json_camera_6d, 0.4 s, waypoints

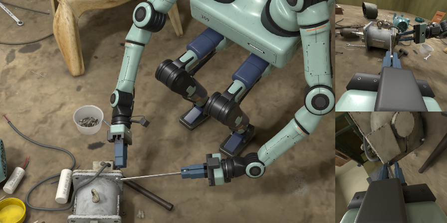R -155 173 1859, 1 95 -31, 23 30 93, 20. L 57 199 1813, -99 11 9, -3 -76 65, 7. Camera 1671, 5 -66 -75
{"right": {"position": [-0.155, 0.173, 1.859], "rotation": [-0.974, 0.082, 0.211, 0.226, 0.304, 0.925], "gripper": 0.020}, "left": {"position": [0.057, 0.199, 1.813], "rotation": [-0.140, -0.645, -0.751, -0.031, -0.755, 0.655], "gripper": 0.007}}

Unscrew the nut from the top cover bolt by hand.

{"right": {"position": [-0.155, 0.180, 1.856], "rotation": [-0.974, 0.082, 0.211, 0.226, 0.303, 0.926], "gripper": 0.020}, "left": {"position": [0.056, 0.198, 1.813], "rotation": [-0.139, -0.646, -0.751, -0.015, -0.757, 0.653], "gripper": 0.000}}
